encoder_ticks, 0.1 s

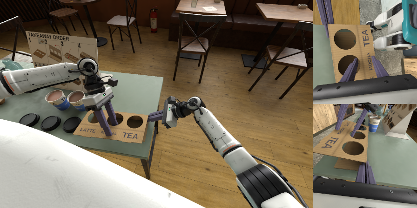R joints 42 -8 -51 46 -97 64 -80, 436 213 19, -21 80 -56, 97 25 -1, 2. L joints 41 71 -57 103 -78 89 -46, 309 305 75, -36 -37 -86, -87 -21 45, 52. Torso joints 374. Base. Head 23 52. Camera 139 29 576, 57 24 -78, 39 -92 0
2530,1954,1471,2576,944,2776,1133,2,2512,2854,1402,3222,1164,3055,1523,52,374,0,0,2048,2308,2636

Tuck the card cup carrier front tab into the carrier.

2528,1954,1467,2576,936,2767,1137,0,2542,2789,1393,3119,1206,3162,1522,52,374,0,0,2048,2306,2636
